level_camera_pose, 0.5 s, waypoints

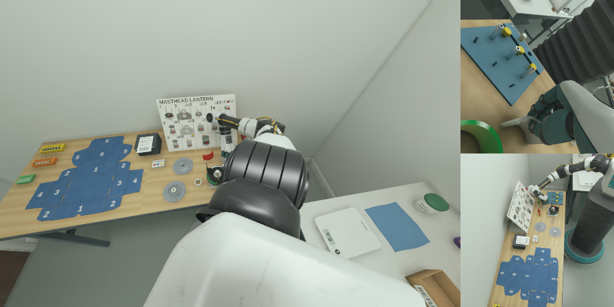R -12 704 484, -17 98 -14, 37 -7 -93, 0, tips 15 39 124, 24 53 125, 6 54 125, -10 41 64, -21 39 58. Base. Head -69 54. Camera 1553, 0 81 59, 100 0 0
R497676371483598486537493407000t500500500i500500500m500500500r500500500l500500500 B500500500 E500500

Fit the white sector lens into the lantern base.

R497673371483598486537493407000t501513495i498494498m499493497r500500494l501500496
